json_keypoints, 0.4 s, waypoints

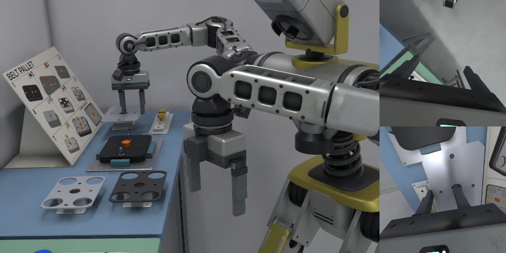R 189 -596 928, -1 -1 -100, 77 -64 0, 48. L 437 128 982, 0 0 -100, 0 100 0, 110. Base. Camera 919 752 1373, -54 -78 -32, -81 59 -5
{"right": {"points": [189.3, -594.7, 1047.7, 162.8, -574.1, 927.6, 214.6, -617.5, 927.8]}, "left": {"points": [437.0, 128.2, 1101.9, 436.9, 193.2, 981.9, 437.1, 63.2, 981.9]}, "base": [0.0, 0.0, 0.000]}

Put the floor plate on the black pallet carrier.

{"right": {"points": [252.1, -474.4, 1048.1, 241.4, -466.1, 928.1, 262.6, -483.9, 928.1]}, "left": {"points": [436.9, 128.4, 1101.8, 436.9, 193.4, 981.8, 437.0, 63.4, 981.8]}}
